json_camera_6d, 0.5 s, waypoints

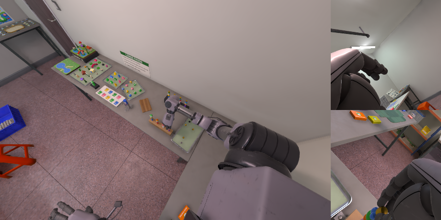R 35 125 873, 0 50 87, -33 82 -47, 9, tips 15 34 124, 21 58 125, 5 58 125, -11 40 64, -27 38 57. L -378 407 457, -77 14 63, 58 56 59, 96, tips 15 12 123, 26 -105 124, 5 -106 125, -16 -106 122, -40 -102 103. Base. Camera 983, 0 -50 -87
{"right": {"position": [0.035, 0.125, 0.873], "rotation": [0.945, 0.282, -0.163, -0.326, 0.819, -0.473], "gripper": 0.009, "thumb": [0.015, 0.034, 0.124], "index": [0.021, 0.058, 0.125], "middle": [0.005, 0.058, 0.125], "ring": [-0.011, 0.040, 0.064], "little": [-0.027, 0.038, 0.057]}, "left": {"position": [-0.378, 0.407, 0.457], "rotation": [0.268, -0.820, 0.507, 0.581, 0.557, 0.594], "gripper": 0.096, "thumb": [0.015, 0.012, 0.123], "index": [0.026, -0.105, 0.124], "middle": [0.005, -0.106, 0.125], "ring": [-0.016, -0.106, 0.122], "little": [-0.040, -0.102, 0.103]}, "base": [0.000, 0.000, 0.000]}

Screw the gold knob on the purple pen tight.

{"right": {"position": [0.036, 0.127, 0.873], "rotation": [0.434, 0.779, -0.452, -0.901, 0.379, -0.212], "gripper": 0.000, "thumb": [0.017, 0.046, 0.121], "index": [0.020, 0.050, 0.123], "middle": [0.005, 0.053, 0.123], "ring": [-0.011, 0.041, 0.058], "little": [-0.027, 0.038, 0.053]}, "left": {"position": [-0.378, 0.407, 0.457], "rotation": [0.268, -0.820, 0.507, 0.581, 0.557, 0.594], "gripper": 0.096, "thumb": [0.015, 0.012, 0.123], "index": [0.026, -0.105, 0.124], "middle": [0.005, -0.106, 0.125], "ring": [-0.016, -0.106, 0.122], "little": [-0.040, -0.102, 0.103]}, "base": [0.000, 0.000, 0.000]}
